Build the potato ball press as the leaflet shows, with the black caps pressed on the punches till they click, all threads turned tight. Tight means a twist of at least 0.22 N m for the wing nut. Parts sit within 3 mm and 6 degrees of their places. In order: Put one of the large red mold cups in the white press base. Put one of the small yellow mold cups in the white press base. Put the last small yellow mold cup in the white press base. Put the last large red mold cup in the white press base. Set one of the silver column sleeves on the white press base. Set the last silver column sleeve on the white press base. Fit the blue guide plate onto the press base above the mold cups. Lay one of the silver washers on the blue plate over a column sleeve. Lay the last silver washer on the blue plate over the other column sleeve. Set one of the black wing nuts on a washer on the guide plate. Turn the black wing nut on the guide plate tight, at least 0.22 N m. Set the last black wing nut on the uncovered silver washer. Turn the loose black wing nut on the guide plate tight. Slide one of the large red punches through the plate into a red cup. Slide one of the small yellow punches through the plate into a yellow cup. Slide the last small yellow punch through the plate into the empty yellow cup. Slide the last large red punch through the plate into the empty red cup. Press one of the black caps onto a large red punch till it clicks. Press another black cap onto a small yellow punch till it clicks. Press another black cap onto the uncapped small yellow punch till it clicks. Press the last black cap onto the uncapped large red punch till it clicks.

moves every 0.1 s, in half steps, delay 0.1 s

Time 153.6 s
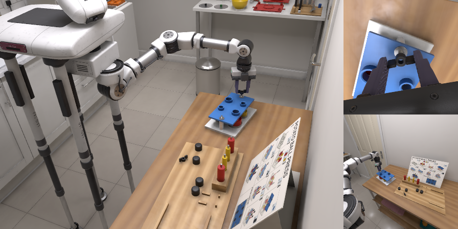C535 R572713599501600500600499500041e486654628

R500520500
R500518500
hold
hold
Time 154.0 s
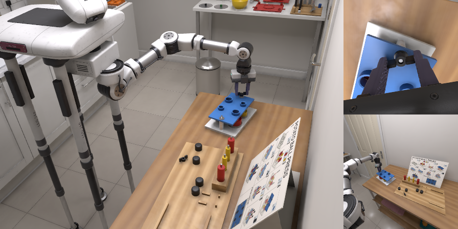C535 R572716599501600501600499500041e486655629

R500502498500548500500
R500502498500598500500
R500502498498620502500
R500502498500622502500
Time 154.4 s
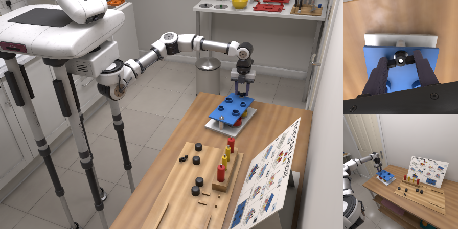C535 R572716599501600500584500446041e486657629

R500502498500622500500
R500502498500612500512
R500502498500572500500
hold
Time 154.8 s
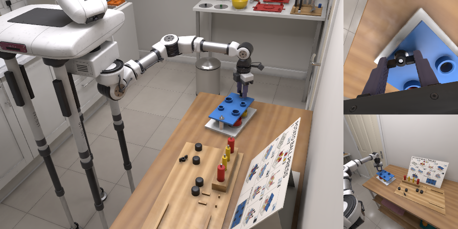C535 R572716599501600500525500403041e486660630

hold
hold
hold
R496498499
R477490493
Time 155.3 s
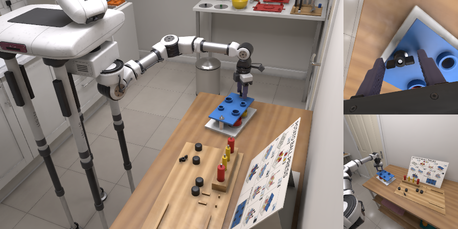C535 R572716599501600500523500403053e486660630

R457484491500500502500
R456486503
R469494522
R490500541
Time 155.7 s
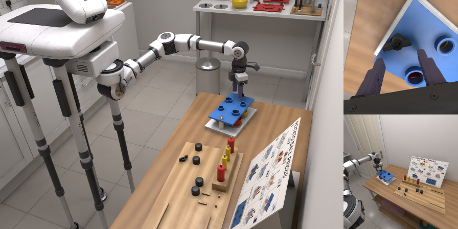C535 R564714599500600500523500403053e480657636

R504502552
R514502550500494500500
R524500542500486500500
R536500524500482500500
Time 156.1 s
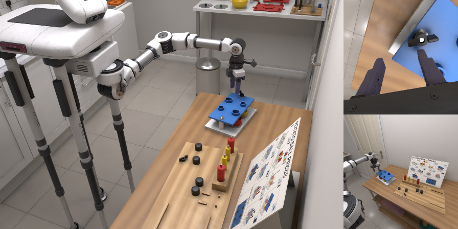C535 R566714609500600500526500403053e480658636

R542500506502482500500
R536500483502484498500
R524502464500484498500
R503500454500482500500
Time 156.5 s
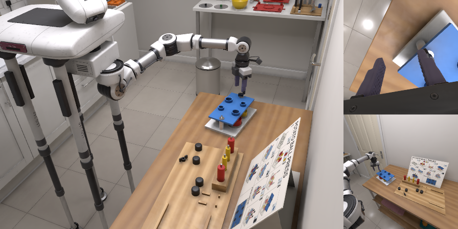C535 R573714609500600500538500407052e485659631

R485500452500482500500
R464500464500484500500
R450500486498484500500e467496534
R451500510498482500500e461498539
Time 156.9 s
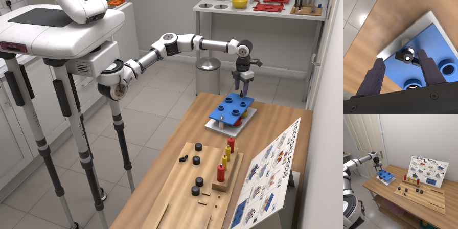C535 R569714601500600500549500413053e482657634

R463502529500482500500
R486500540500484500500
R505500544500484502500
R526502532500482502500
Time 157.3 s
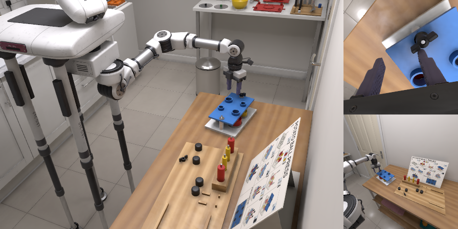C535 R563714606501600500560499420053e477657638

R540502514502482500500
R541502488502482500500
R531500468500482500500
R514500454500484498500
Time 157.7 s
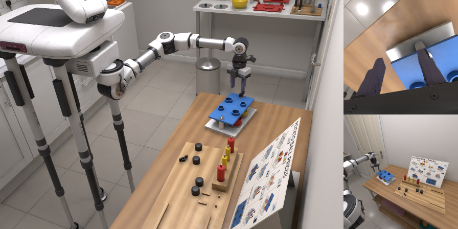C535 R570714608499600500570500429052e484658632

R492500449500484498500
R470500459500484500500
R456500477498484500500
R454500503498484500500
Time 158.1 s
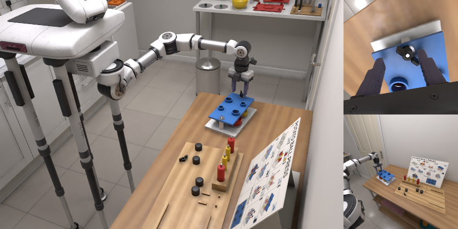C535 R567714599500600500578500438053e482656634

R461500523500482500500
R478500536500482502500
R499500543500484502500
R521502535500482500500
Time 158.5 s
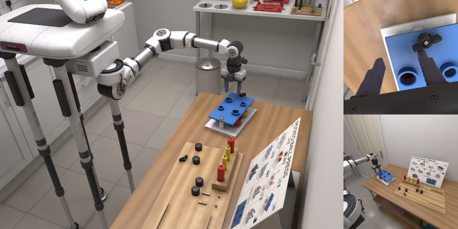C535 R561714603500600499586499448053e476655638

R536502522502482500500
R542500494502484500500
R539500471500484500500
R523500456500482498500
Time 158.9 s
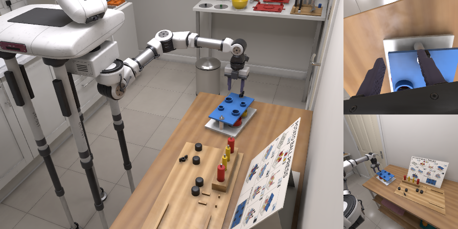C535 R568714606500600500591500460052e482656633

R500502449500482498500
R477500454500484500500
R459500469498484500500
R455500493498484500500
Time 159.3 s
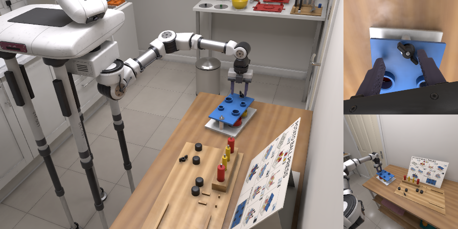C535 R566715597500600500596500472053e482654633

R458500516500484500500
R473498533500484502500
R494498542500482502500
R519500537500482500500
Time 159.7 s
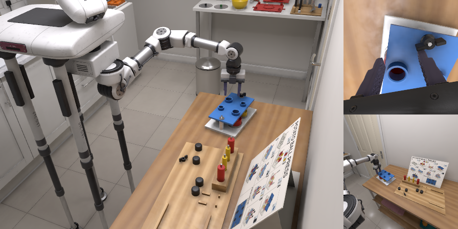C535 R559715600500600500599499484053e476652637

R536502526500482500500
R545502501500482500500
R546500485502484500500
R545500489
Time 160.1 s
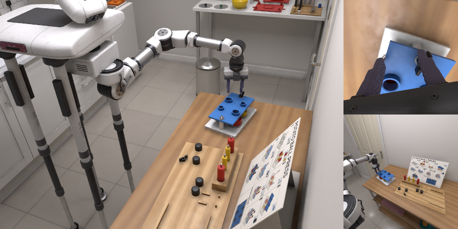C535 R566715603500600500600500497052e482654633

R537502499500496498500
R518508489
R501514474
R497512475500502500500
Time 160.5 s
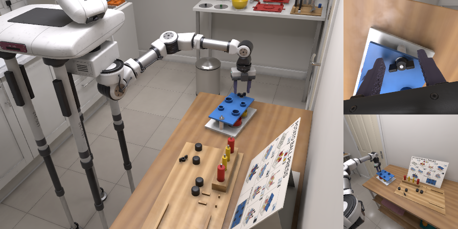C535 R572716601500600500600500500053e486655629

hold
hold
hold
hold
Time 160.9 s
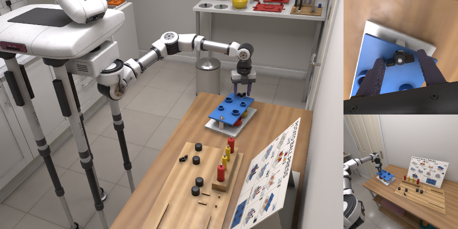C535 R572717599500600500600500500053e486656629

R500500500500500500477
hold
hold
hold
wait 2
